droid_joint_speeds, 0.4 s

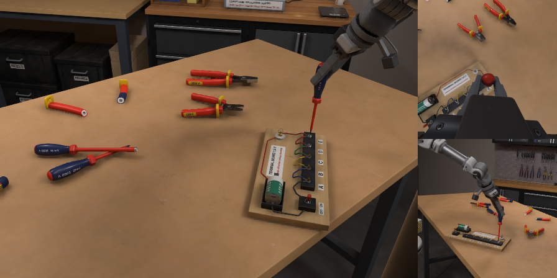R joints 11 22 21 98 19 38 -53, 582 141 195, 36 38 -85, 73 -68 0, 27. Torso joints 328. Camera -281 270 556, 83 13 -54, 17 -99 2

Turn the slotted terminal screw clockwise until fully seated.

[0.01, 0.01, 0.00, -0.01, 0.00, 0.01, -0.01, 1.00, 0.000]
